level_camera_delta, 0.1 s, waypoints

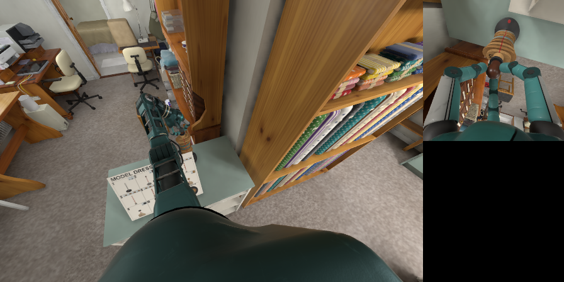R -171 579 534, 12 97 23, -99 13 -2, 27, tips 0 -23 152, 19 11 151, -18 10 151. Base. Head -24 52. Camera 1682, 0 79 61, 100 0 0

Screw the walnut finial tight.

R502500500500461500501t500499500i500500500m499501500 B500500500 E501500
